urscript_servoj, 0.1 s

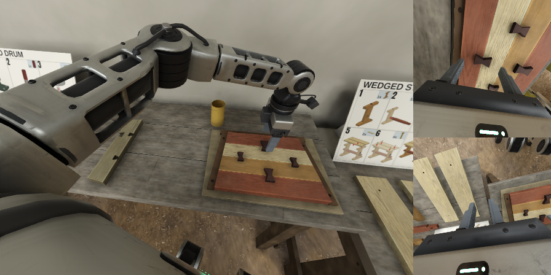R joints 92 78 -80 118 -84 100 24, 359 -340 976, 1 1 -100, -29 96 0, 29. L joints 93 3 -107 63 100 -77 -14, 508 -13 860, 0 1 -100, -96 -29 0, 78. Torso joints 372. Base. Head 24 48. Camera 112 32 1243, 61 27 -74, 41 -91 0
servoj([1.6084, 1.3652, -1.4030, 2.0597, -1.4659, 1.7398, 0.4148]) # right
rq_move(187) # right
servoj([1.6156, 0.0457, -1.8611, 1.1052, 1.7437, -1.3410, -0.2435]) # left
rq_move(73) # left
set_torso([0.372])
set_base([0.000, 0.000, 0.0000])
set_head([0.4186, 0.8368])

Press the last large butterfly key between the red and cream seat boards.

servoj([1.6085, 1.3650, -1.4028, 2.0605, -1.4659, 1.7402, 0.4159]) # right
servoj([1.6605, 0.1268, -1.8368, 1.1879, 1.7526, -1.3778, -0.2458]) # left
rq_move(42) # left
set_base([0.000, 0.000, 0.0001])
